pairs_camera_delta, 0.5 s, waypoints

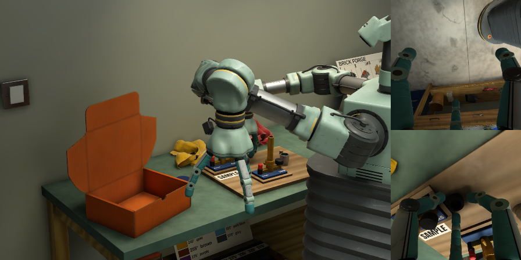R 173 93 2339, 0 94 33, 89 16 -43, 44, tips 0 -30 147, 26 15 146, -26 15 147. L 70 130 1363, 0 94 33, 53 -28 80, 142, tips 0 82 147, 71 -41 147, -71 -41 147. Base. Camera 913, 0 -94 -33

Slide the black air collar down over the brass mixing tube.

R: position x=+0 y=+7 z=+2 rotation rx=+0.1 ry=-0.5 rz=-0.1 grip=-7 thumb thumb_x=+0 thumb_y=+5 thumb_z=+0 index index_x=-4 index_y=-2 index_z=+0 middle middle_x=+5 middle_y=-3 middle_z=+0 | L: position x=+0 y=+0 z=+0 | base forward=+0 left=+0 turn_left=+0.0
